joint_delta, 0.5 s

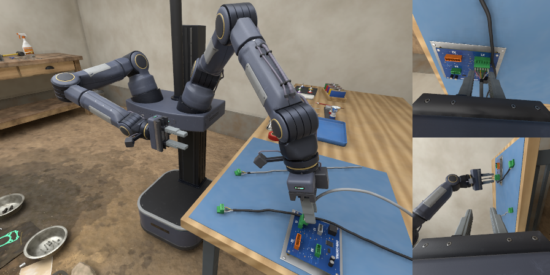R joints 7 96 51 94 97 19 74, 396 291 119, 6 100 1, 0 1 -100, 34. L joints 28 47 -29 66 -12 40 50, 452 672 57, 3 37 -93, -100 7 0, 27. Torso joints 533. Camera 858 589 424, -80 -38 -47, -44 90 3

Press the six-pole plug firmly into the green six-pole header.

R499500500498499499502500 L499512499507500486507496
